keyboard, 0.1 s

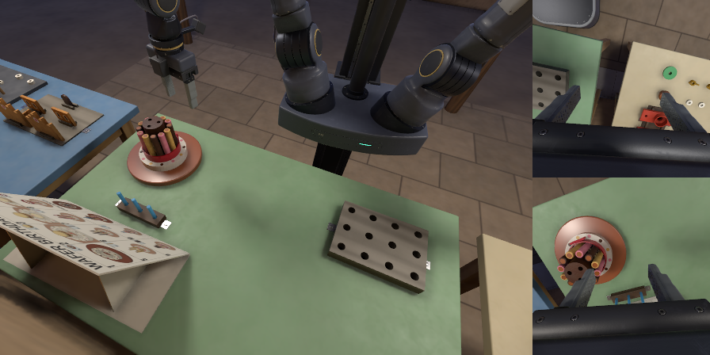R -204 397 575, 0 100 0, 80 0 -59, 72. L 640 394 328, 0 100 0, 96 0 -28, 110. Base. Camera 659, 2 78 62, 100 -3 0

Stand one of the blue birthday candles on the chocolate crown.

B -4 -27 0.0
